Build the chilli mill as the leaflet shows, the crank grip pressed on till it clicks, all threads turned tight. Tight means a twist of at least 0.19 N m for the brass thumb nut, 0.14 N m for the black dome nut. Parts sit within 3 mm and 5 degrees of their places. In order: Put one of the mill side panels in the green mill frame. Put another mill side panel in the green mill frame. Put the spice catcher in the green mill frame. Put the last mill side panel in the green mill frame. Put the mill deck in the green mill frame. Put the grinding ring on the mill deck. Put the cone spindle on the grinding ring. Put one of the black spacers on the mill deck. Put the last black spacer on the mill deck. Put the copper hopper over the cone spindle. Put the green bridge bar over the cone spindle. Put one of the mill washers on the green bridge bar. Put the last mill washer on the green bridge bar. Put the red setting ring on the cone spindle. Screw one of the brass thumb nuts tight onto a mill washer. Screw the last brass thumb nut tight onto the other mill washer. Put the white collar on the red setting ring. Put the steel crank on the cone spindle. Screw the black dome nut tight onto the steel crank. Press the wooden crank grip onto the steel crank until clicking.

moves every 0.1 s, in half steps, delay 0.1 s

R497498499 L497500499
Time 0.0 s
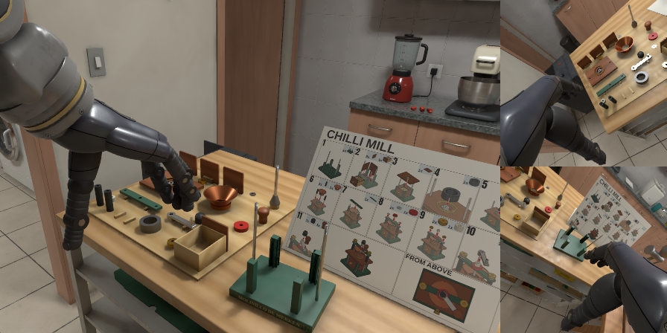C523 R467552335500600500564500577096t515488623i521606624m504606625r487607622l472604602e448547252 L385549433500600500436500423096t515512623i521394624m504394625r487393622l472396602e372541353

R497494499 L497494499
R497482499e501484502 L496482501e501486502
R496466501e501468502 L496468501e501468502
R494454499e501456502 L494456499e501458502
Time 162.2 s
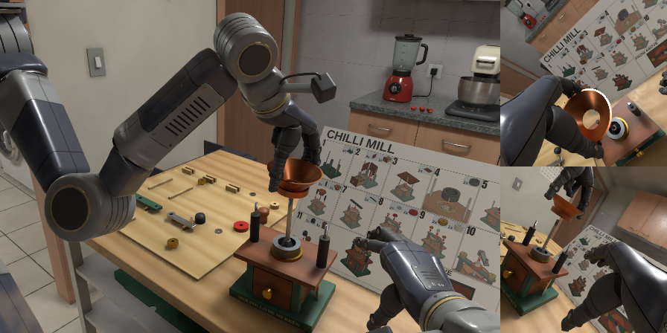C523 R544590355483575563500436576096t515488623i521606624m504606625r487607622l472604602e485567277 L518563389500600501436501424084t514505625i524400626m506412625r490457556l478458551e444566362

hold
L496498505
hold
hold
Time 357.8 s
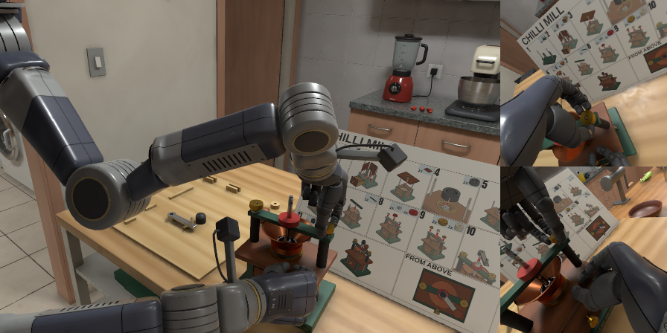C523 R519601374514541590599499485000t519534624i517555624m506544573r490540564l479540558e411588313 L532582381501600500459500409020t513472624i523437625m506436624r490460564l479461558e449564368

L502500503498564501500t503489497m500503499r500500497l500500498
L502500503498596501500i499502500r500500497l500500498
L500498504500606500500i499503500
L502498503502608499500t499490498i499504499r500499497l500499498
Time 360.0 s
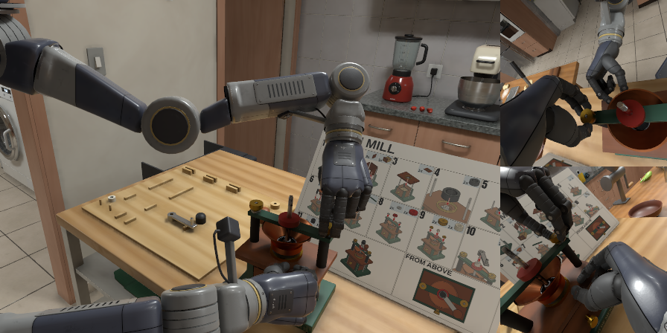C523 R519601374514541590599499485000t519534624i517555624m506544573r490540564l479540558e410588313 L533582381500600500511500599016t511469624i523436625m506438625r490457556l478459551e466546397

L498498501500448500500t500503500i500498500m500498500
L498500501500428500500m500498500
L498500501499414503500m500499500
L500500500498404501500e448568457
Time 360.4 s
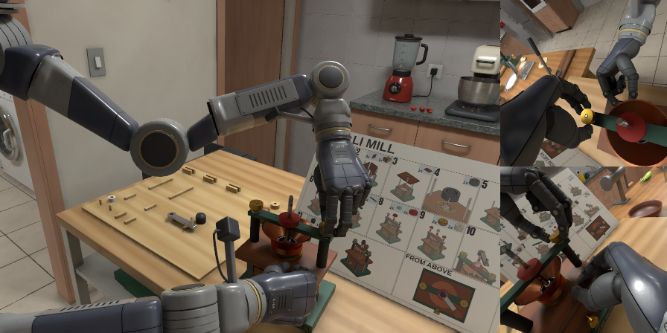C523 R519601374514541590599499485000t519534624i517555624m506544573r490540564l479540558e410588313 L533582381500600500476500597022t511471624i524434625m506435625r490457556l478459551e461557394

L500500500500400500500
L500500500501398502500t502501500i500501500m500499500r500501502l501502502
L500500500501398502500t503501500i500500501r500502506l501502505
L500500500500398500500t503501501r500502504l500501504
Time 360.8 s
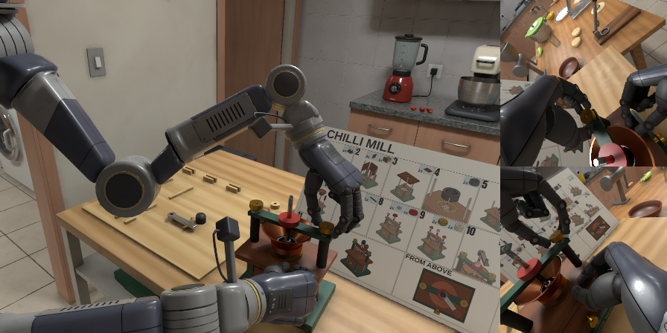C523 R519601374514541590599499485000t519534624i517555624m506544573r490540564l479540558e411588313 L533583381500600500422500562022t511472624i524434625m506435625r490457556l478459551e449571385

L500498500500398500500l500500502e473512456
L502498499500400500500r500500502l500500502
L502500499501400502500t501500500m500499500
L500502500501398502500t501500500r500500502
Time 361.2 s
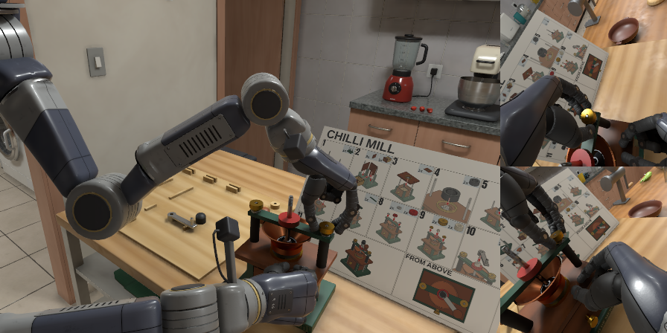C523 R519601374514541590599499485000t519534624i517555624m506544573r490540564l479540558e411588313 L533582381500600499402500480024t514473624i524434626m506434625r490459561l478460555e443574376

L499500498501396502500r500500502l501500502
L499500498501398502500i500505500m500502501r500501504l501500503
L502500499501398502500m500504501
L500500500499402503500m500504500
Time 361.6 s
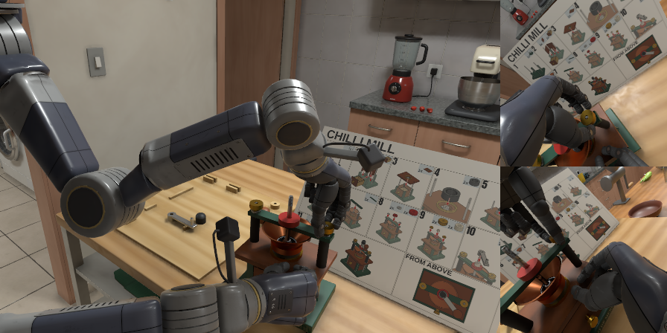C523 R519601374514541590599499485000t519534624i517555624m506544573r490540564l479540558e411588313 L533583381500600499444500417025t514474625i524435626m506433625r490459564l479461558e448566368

L498498501500438500500t501495499i500503499m500501499
L498498501500484500500t501490498i499505498m500502498r500500498l500500498
L499500503500532500500t501486497i499506498m500503498r500500497
L499498503500570500500l501500497
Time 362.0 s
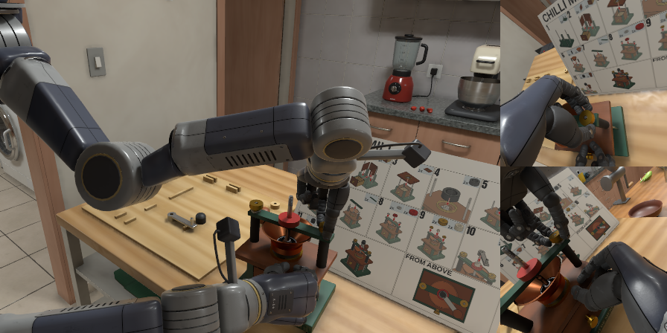C523 R519601374514541590599499485000t519534624i517555624m506544573r490540564l479540558e411588313 L533583381500600500488500401020t515473624i524439626m506437625r490460566l479461559e455555365

L499498503500588500500r500500497
L499500503500590500500i499507498r500500497l501499498
L499498503499590498500t497490497l500500498
L498498504499590498500t495490497i499506498m500503499r500500497l500500498
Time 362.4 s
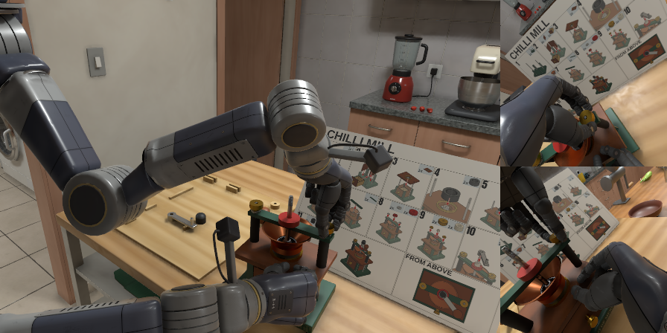C523 R519601374514541590599499485000t519534624i517555624m506544573r490540564l479540558e411588313 L533583380499600500434499425016t519470624i524439625m506438624r490460562l479460556e446568369

L499498506501590497500
L497498507501586497500t492492497r500499497l500499498e493516528
L498498508501556497500
L500498507500522500500t490492498i500504499m501504499r500499498l500499498
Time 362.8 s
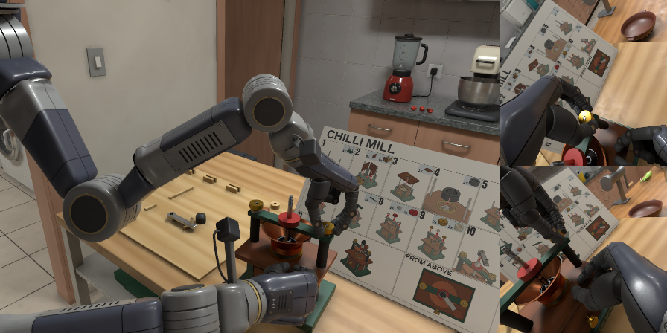C523 R519601374514541590599499485000t519534624i517555624m506544573r490540564l479540558e411588313 L533583380500600500403500475014t521468624i523440625m506438624r490460559l479460554e443574376

hold
hold
L499500503t490492497r500499499l500499499
hold
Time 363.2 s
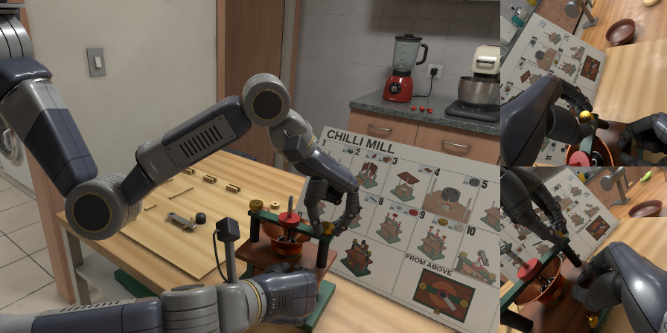C523 R519601374514541590599499485000t519534624i517555624m506544573r490540564l479540558e411588313 L533582380500600500400500492014t521469624i524441625m506438624r490459557l478459552e443574376

hold
L499500506i499501499r499499499
hold
L499500510500498500500t497497499i500500501m500502499r500499500
L498498513499496498500t501501500i501500500m500499500r501501500
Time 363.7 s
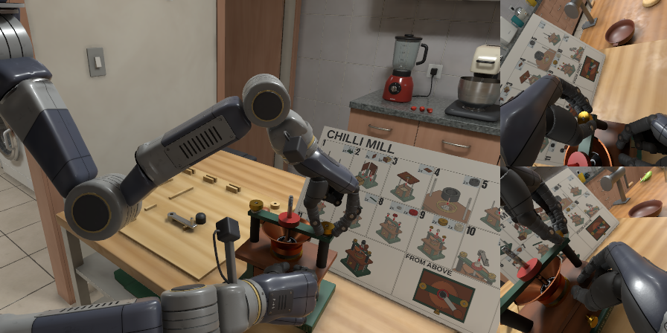C523 R519601374514541590599499485000t519534624i517555624m506544573r490540564l479540558e411588313 L533583379500600500400500492014t519468624i523442624m507437625r490457556l478458551e443574376

L497498514499488498500t500502500i501498500m500498500
L498500513500476500500t499503500i500497500m500497500
L498500508500470500500t498504500i499497500m500496500
L499500506500468500500t496504500i499494500m500497500r500500503l500501501
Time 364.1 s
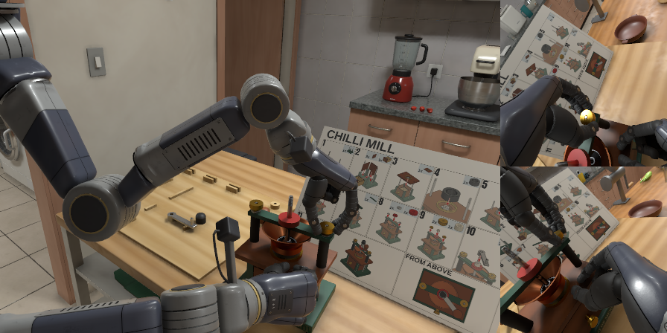C523 R519601374514541590599499485000t519534624i517555624m506544573r490540564l479540558e411588313 L533582381500600500402500479022t521472624i525437625m507434625r491458556l478458551e442574376

L498500504500468500500t495504500i499493500r500501504l501502505
L498500501500468500500t496502500r499501507l500501504
L500500500500468500500t498500500i500498500l501502504
L500498500500468500500t499499500r500500504l501502503
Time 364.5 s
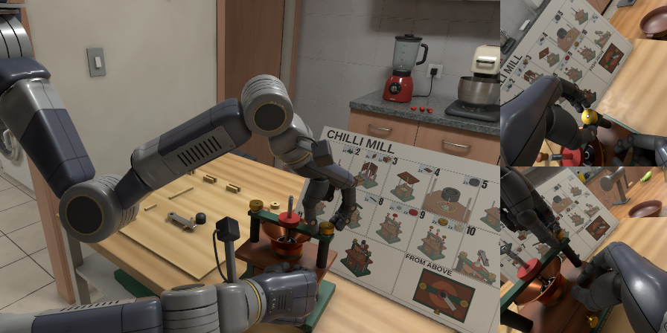C523 R519601374514541590599499485000t519534624i517555624m506544573r490540564l479540558e411588313 L532582382501600500410500456030t516476624i523431625m507432625r490460562l478460555e442573373

L498500501501470502500r500500502l501501503
L498500501501470502500r500500502
L500500500500478500500r500500502
Ll500500501
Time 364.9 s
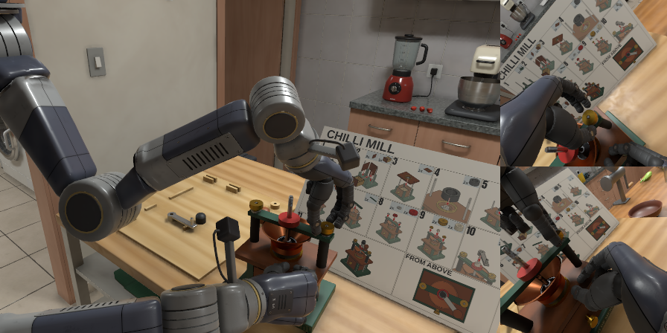C523 R519601374514541590599499485000t519534624i517555624m506544573r490540564l479540558e411588313 L532582382500600500423500436029t515475624i524431625m507432625r490460565l479461558e444571371

L498500501l500500501
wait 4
L498502501
hold
hold
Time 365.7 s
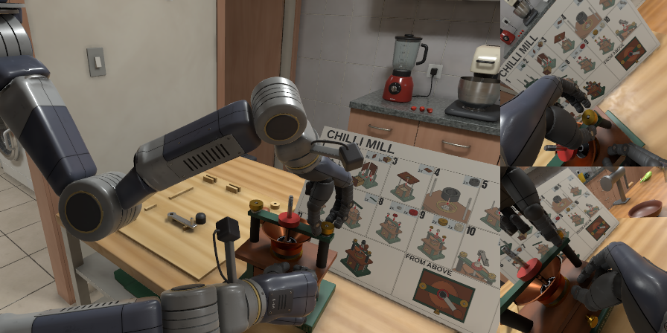C523 R519601374514541590599499485000t519534624i517555624m506544573r490540564l479540558e411588313 L532582382500600500424500435029t515475624i524431625m507432625r490460566l479461559e444571371

L501500497
L502498492t500496500i500504500m500503500
Li500505500m500504500
Lt500496500i500505500m500504500
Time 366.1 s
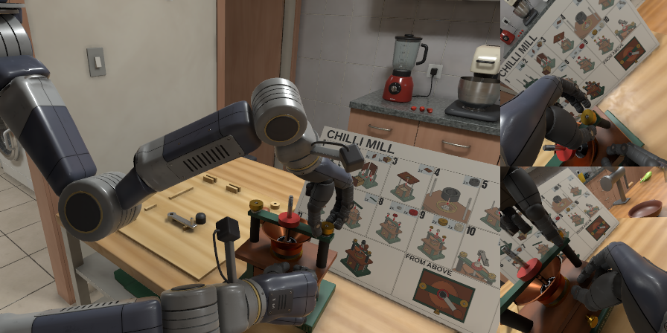C523 R519601374514541590599499485000t519534624i517555624m506544573r490540564l479540558e411588313 L533582381500600500424500435027t515474624i524432625m507432625r490460566l479461559e444570370

Lt500496500i500505500m500504500
Lt500496500i500505500m500504500
Lt499501500i500505500m500502500
Lt500489497i499505498m499505498r500500499l500500499
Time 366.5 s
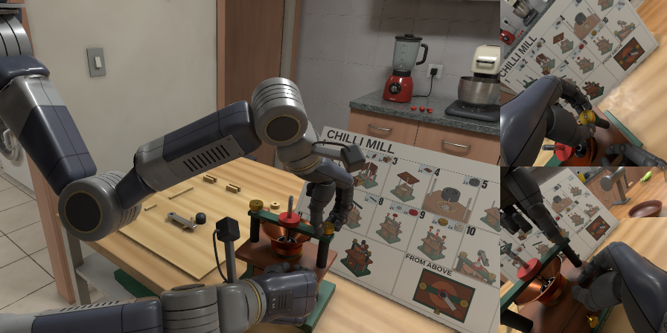C523 R519601374514541590599499485000t519534624i517555624m506544573r490540564l479540558e411588313 L533582381500600500424500435019t516471625i524437626m507436625r490460566l479461559e444570370

Lt502476491i498510496m499510495r500500497l500500498
Lt504466486i497515494m499514493l501500497
Lr500500497
L498500501500506500500i497516494m499515494r500500497l501499497
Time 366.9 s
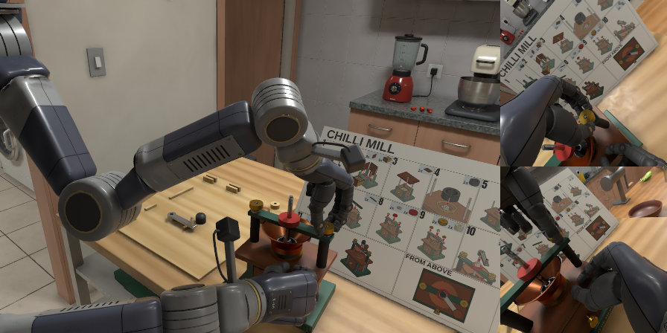C523 R519601374514541590599499485000t519534624i517555624m506544573r490540564l479540558e411588313 L533582380500600500424500435015t516469624i524439625m506438624r490460563l479461557e444570370

L501500502500524500500r500500497
L501500502500542500500r500500497l500500498
L498500501500548500500t502468486m500514494r500500497l500500498
L500500500500550500500
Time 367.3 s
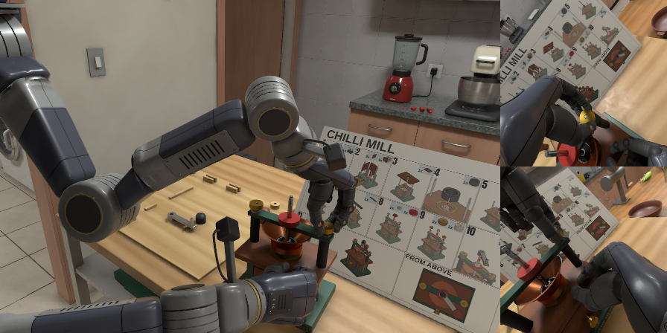C523 R519601374514541590599499485000t519534624i517555624m506544573r490540564l479540558e411588313 L533582381500600500412500453015t519469624i523439625m505440624r490460560l479461554e443572372

L500500500500550500500t498469486m500512494r500499497l500499498
L500498500500550500500
L500498500500552500500t494469486i498517493l500499499
L499498498499552498500r499499499l500499499
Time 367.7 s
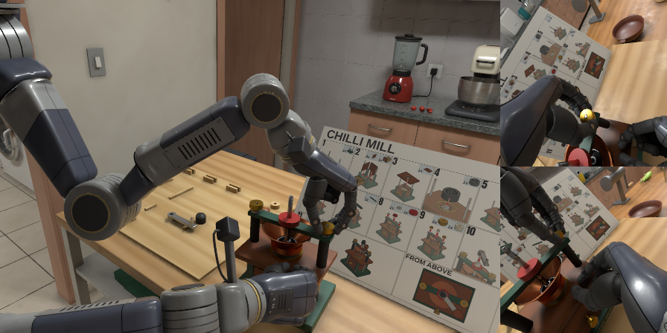C523 R519601374514541590599499485000t519534624i517555624m506544573r490540564l479540558e411588313 L533583381500600500401500489014t522468624i523438625m505441624r491459557l479460552e443574376

L499498498499550498500e510496513
L500498500500546500500t493470486r499499499l500499499
L499498498500530500500
Lt491470486r500499499
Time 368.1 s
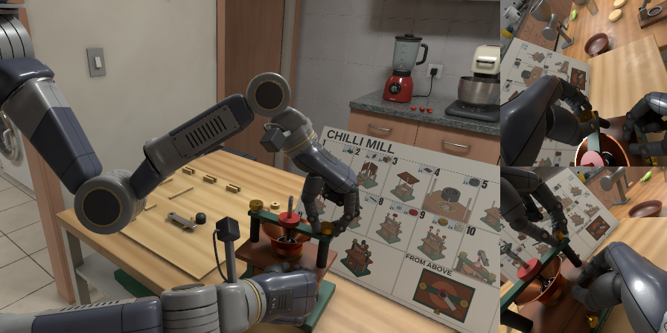C523 R519601374514541590599499485000t519534624i517555624m506544573r490540564l479540558e411588313 L533583381500600500403500524013t522468624i524438625m505441624r490458556l478458551e445574380

hold
hold
Lt490470486r500499500
hold
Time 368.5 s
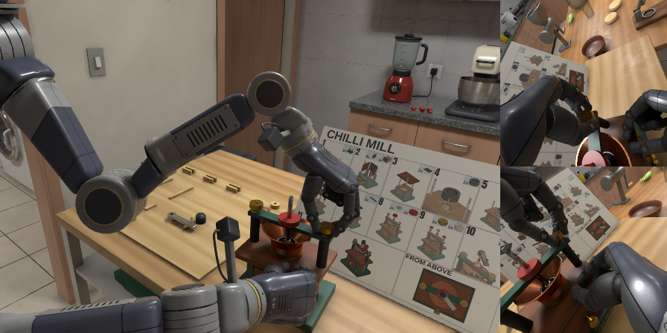C523 R519601374514541590599499485000t519534624i517555624m506544573r490540564l479540558e411588313 L532583381500600500403500526014t521468624i524438625m505440624r490457556l478458550e445574380

hold
Lt490470486m501512494
hold
L500496500
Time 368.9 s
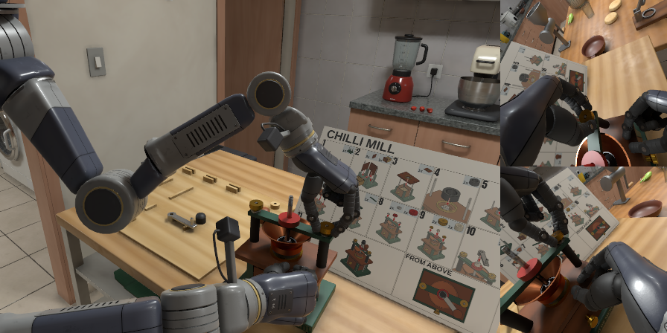C523 R519601374514541590599499485000t519534624i517555624m506544573r490540564l479540558e411588313 L532583380500600500403500525014t519468624i524438625m506439624r490457556l478458550e445574380

Lt490470486
Lt496478492i498512496m500510496
Lt497492498i499504499m500504499
L500498500t500501500i500499500m500499500
L500498500t500502500i500498500m500498500
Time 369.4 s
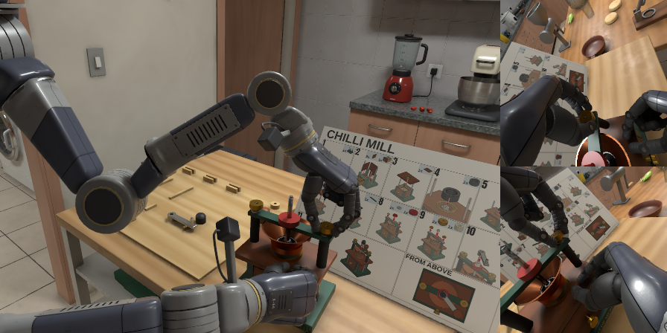C523 R519601374514541590599499485000t519534624i517555624m506544573r490540564l479540558e411588313 L533582380500600500403500526016t519469624i524438625m506438625r490457556l478458550e445574380

Lt499502500i500497500m500497500
Lt499503500i500496500m500496500
Lt497506500i500495500m500494500r500502504l500502504
Lt497505500i500496500r500501503l500501503
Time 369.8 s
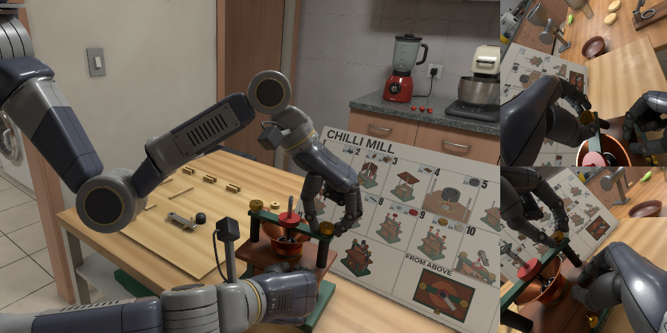C523 R519601374514541590599499485000t519534624i517555624m506544573r490540564l479540558e411588313 L533582380500600500403500526024t519473624i524434625m506434625r490457556l478458551e445573380

Lt497503500i500497500r500502507l501502506
Lr500500504l501501503
Lt499500500r500500504l500500502
Lr500500502l500500502
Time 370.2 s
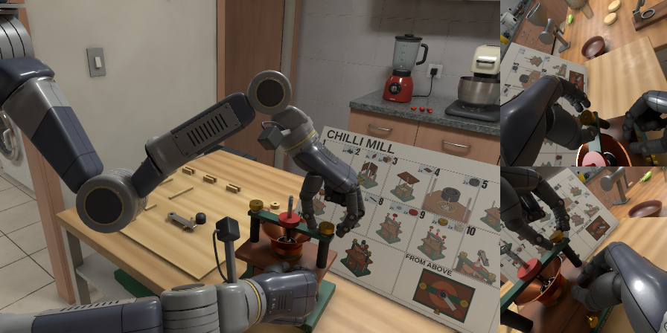C523 R519601374514541590599499485000t519534624i517555624m506544573r490540564l479540558e411588313 L533582380500600500403500526031t516477624i524430625m506430625r490459562l479461556e445573380

Lr500500502l501501502
Ll501501503
Lr500501501
Lr500501501
Lr500501501
hold
L499502503
hold
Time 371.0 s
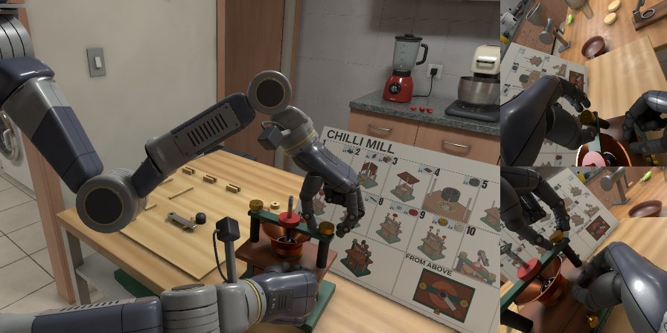C523 R519601374514541590599499485000t519534624i517555624m506544573r490540564l479540558e411588313 L533582380500600500403500526031t515477624i524430625m506430625r490460566l479461560e445573380

hold
hold
L500500500500478500500t500497500i500501500m500501500
L500500500501454502500t500492498i500504499m500503499r500500499l500499498
L499500498501444502500t500497500i500501500m500501500r499500500l500499500
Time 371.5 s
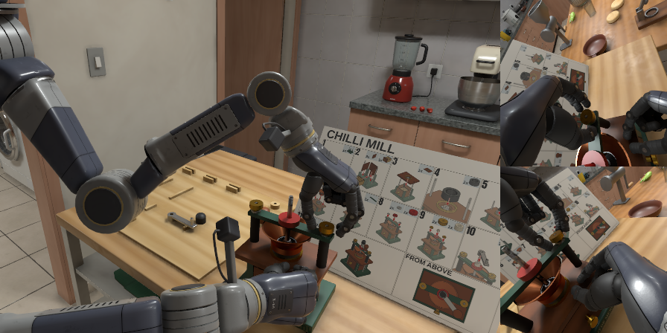C523 R519601374514541590599499485000t519534624i517555624m506544573r490540564l479540558e411588313 L533582381500600500402500519031t515476624i524430625m506430625r490460566l479461560e444574380

L499500498500444500500t500501500r500500501
L500500500500446500500t500504501r500500501l500500501
L500500500500444500500
L500500500500444500500t500501500
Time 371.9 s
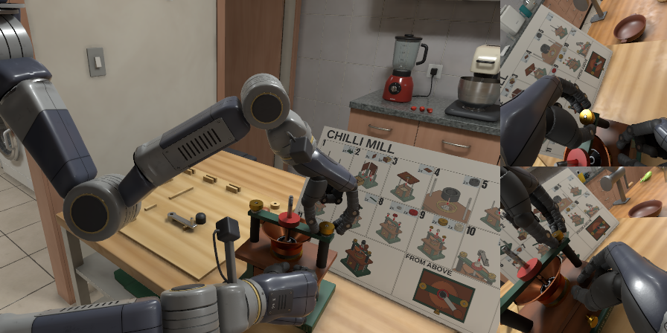C523 R519601374514541590599499485000t519534624i517555624m506544573r490540564l479540558e411588313 L533582380500600500403500477027t515474624i524432625m506432625r490460566l479460559e443574375

L498500501500450500500
L498500501500468500500
hold
hold
